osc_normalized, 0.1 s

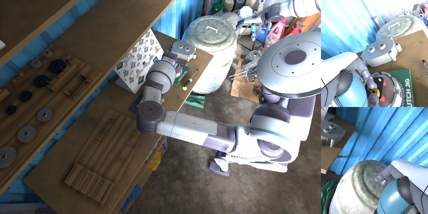R 299 -654 151, -1 0 -100, 94 -35 0, 119, tips 21 -14 152, 30 130 154, 6 130 155. L 660 -209 99, 1 0 -100, -34 94 0, 3, tips 23 -40 133, 27 -74 135, 9 -54 86. Base. Camera 324 556 1185, 23 -37 -90, -89 -44 -5

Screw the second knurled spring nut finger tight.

[0.000, 0.000, 0.000, 0.000, 0.000, 0.000, -1.00, 0.000, 0.000, 0.000, 0.000, 0.000, 0.000, 0.000, 0.000, 0.000, -0.002, -0.003, 0.000, 0.001, -0.001, -0.164, 1.00, 0.004, -0.006, 0.000, 0.000, 0.000, 0.000, 0.000, 0.000, 0.000, 0.000, 0.000, 0.000]
